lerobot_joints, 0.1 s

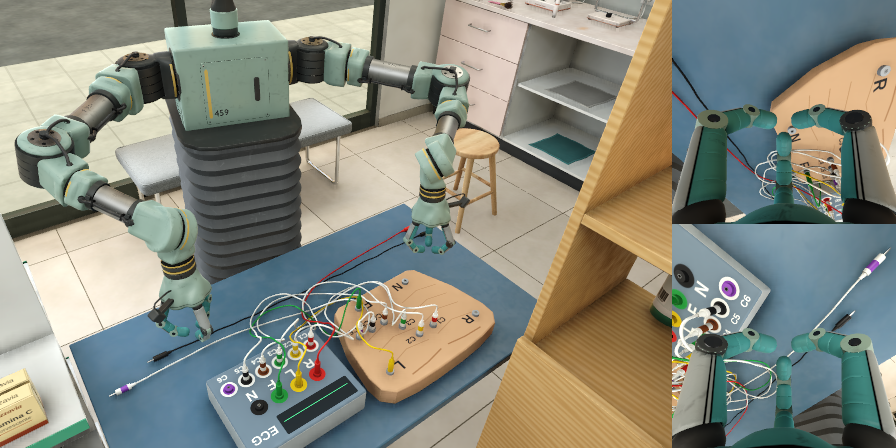R joints 90 37 -104 86 -119 80 7, 593 -219 126, 16 3 -99, -92 -36 -16, 20, tips 0 -18 132, 16 9 132, -16 9 133. L joints 87 57 -101 98 -125 87 47, 514 357 116, 11 4 -99, 87 48 11, 20, tips 0 18 132, 15 -9 133, -16 -9 133. Torso joints 414. Base. Camera 1313 -240 929, -73 32 -61, 37 93 4
{"right_j1.pos": 89.7, "right_j2.pos": 36.7, "right_j3.pos": -104.2, "right_j4.pos": 86.1, "right_j5.pos": -118.7, "right_j6.pos": 80.5, "right_j7.pos": 7.3, "right_grip.pos": 14, "right_thumb_x.pos": 0.0, "right_thumb_y.pos": -17.8, "right_thumb_z.pos": 132.2, "right_index_x.pos": 15.7, "right_index_y.pos": 8.7, "right_index_z.pos": 132.4, "right_middle_x.pos": -15.8, "right_middle_y.pos": 9.0, "right_middle_z.pos": 132.6, "left_j1.pos": 86.7, "left_j2.pos": 57.0, "left_j3.pos": -101.2, "left_j4.pos": 98.5, "left_j5.pos": -125.4, "left_j6.pos": 86.9, "left_j7.pos": 47.1, "left_grip.pos": 14, "left_thumb_x.pos": 0.0, "left_thumb_y.pos": 17.7, "left_thumb_z.pos": 132.5, "left_index_x.pos": 15.2, "left_index_y.pos": -8.7, "left_index_z.pos": 132.6, "left_middle_x.pos": -15.8, "left_middle_y.pos": -9.1, "left_middle_z.pos": 132.8, "t1.pos": 414.4, "forward.pos": 0.0, "left.pos": 0.0, "turn_left.pos": 0.0}

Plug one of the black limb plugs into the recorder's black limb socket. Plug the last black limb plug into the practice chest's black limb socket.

{"right_j1.pos": 92.4, "right_j2.pos": 35.0, "right_j3.pos": -110.4, "right_j4.pos": 90.4, "right_j5.pos": -123.9, "right_j6.pos": 84.1, "right_j7.pos": 4.9, "right_grip.pos": 14, "right_thumb_x.pos": 0.0, "right_thumb_y.pos": -18.3, "right_thumb_z.pos": 132.5, "right_index_x.pos": 15.9, "right_index_y.pos": 8.8, "right_index_z.pos": 132.6, "right_middle_x.pos": -16.2, "right_middle_y.pos": 9.0, "right_middle_z.pos": 132.0, "left_j1.pos": 90.6, "left_j2.pos": 56.1, "left_j3.pos": -108.3, "left_j4.pos": 99.8, "left_j5.pos": -125.9, "left_j6.pos": 94.2, "left_j7.pos": 39.9, "left_grip.pos": 14, "left_thumb_x.pos": 0.0, "left_thumb_y.pos": 17.9, "left_thumb_z.pos": 131.9, "left_index_x.pos": 15.4, "left_index_y.pos": -8.7, "left_index_z.pos": 132.7, "left_middle_x.pos": -16.1, "left_middle_y.pos": -9.1, "left_middle_z.pos": 132.9, "t1.pos": 414.5, "forward.pos": 0.0, "left.pos": -0.1, "turn_left.pos": 0.0}
